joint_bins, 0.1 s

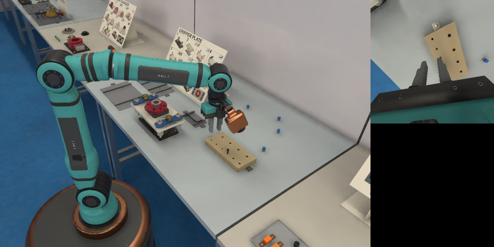R joints 19 -6 105 0 81 70, 568 -173 968, -1 1 -100, 100 2 -1, 24. Base. Camera 110 -1021 1700, 29 75 -59, 93 -37 -1

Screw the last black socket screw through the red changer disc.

131 132 127 129 125 116 56 128 128 128
